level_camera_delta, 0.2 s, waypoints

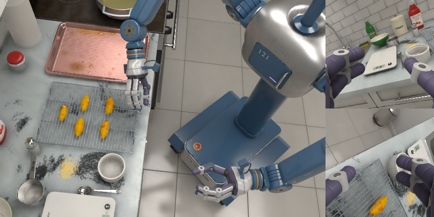R 3 923 524, 13 62 -78, -44 -66 -60, 52, tips 0 -40 146, 12 29 147, -12 29 147. L 179 891 256, -100 0 -7, -6 45 89, 51, tips 0 40 146, 12 -27 147, -12 -27 147. Camera 1981, 7 87 48, 100 -8 0

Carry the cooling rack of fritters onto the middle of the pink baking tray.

R507515502512481519487t500512500i500498500m500498500 L486508513485511499486t500488500i500505500m500505500
